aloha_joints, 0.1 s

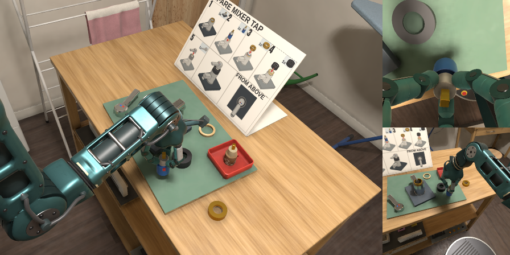R joints 6 -3 105 20 -68 148, 426 -2 96, 0 0 -100, -92 -40 0, 20, tips 0 -18 152, 14 8 152, -17 10 152. Torso joints 830. Base. Camera 24 -325 778, 57 36 -73, 62 -78 9
[0.105, -0.045, 1.840, 0.349, -1.188, 2.592, 0.13, 0.000, -0.018, 0.152, 0.014, 0.008, 0.152, -0.017, 0.010, 0.152, 0.830, 0.000, 0.000, 0.000]

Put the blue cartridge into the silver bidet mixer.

[0.102, 0.006, 1.851, 0.430, -1.302, 2.467, 0.03, 0.000, -0.010, 0.149, 0.004, 0.002, 0.147, -0.009, 0.005, 0.148, 0.830, 0.000, 0.000, 0.000]
